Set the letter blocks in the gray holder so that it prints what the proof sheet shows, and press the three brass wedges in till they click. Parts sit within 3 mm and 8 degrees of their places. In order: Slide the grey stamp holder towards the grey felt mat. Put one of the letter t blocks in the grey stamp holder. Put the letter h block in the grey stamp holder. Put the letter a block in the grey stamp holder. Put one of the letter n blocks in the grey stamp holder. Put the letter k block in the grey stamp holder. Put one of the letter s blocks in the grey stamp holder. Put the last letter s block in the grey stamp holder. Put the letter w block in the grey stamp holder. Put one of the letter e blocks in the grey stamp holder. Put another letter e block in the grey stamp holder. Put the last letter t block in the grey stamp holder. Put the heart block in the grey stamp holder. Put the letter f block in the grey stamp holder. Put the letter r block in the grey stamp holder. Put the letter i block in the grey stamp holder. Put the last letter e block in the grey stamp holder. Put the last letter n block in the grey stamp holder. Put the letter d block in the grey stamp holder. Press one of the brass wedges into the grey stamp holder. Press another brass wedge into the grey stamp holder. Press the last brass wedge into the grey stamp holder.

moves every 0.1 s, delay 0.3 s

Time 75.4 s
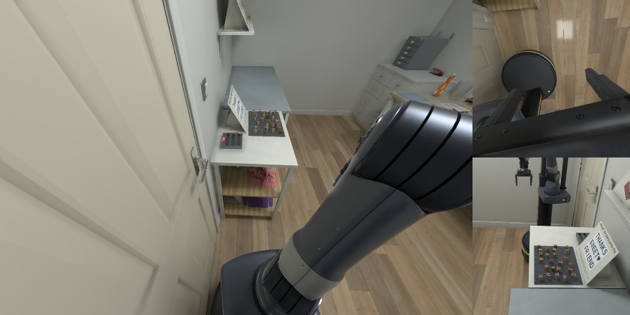C545 R606622336499600499599501516110e550530282

hold
B500498501
B501494503
B502489506
B504484510
B505478513
B506472516
R501500500 B507467519
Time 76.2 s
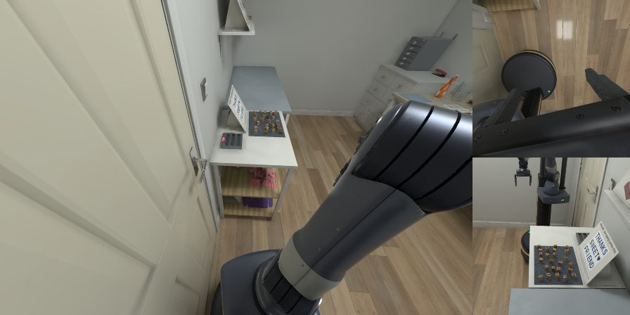C545 R606621336499600499599501516110e551530282

B508462522
B509458525
B511453527
B512448530
B513446532
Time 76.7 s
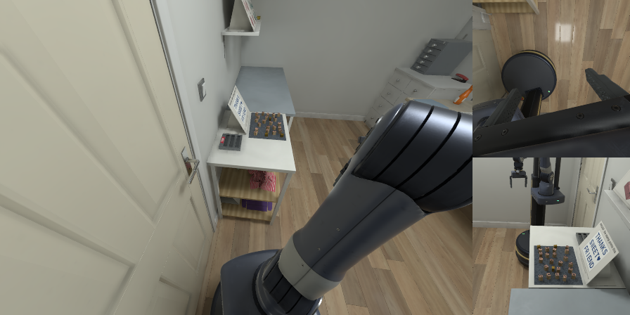C545 R606621336499600499599501516110e551530282

B513443534
B514439536
B515436537
B516434538
B516432540
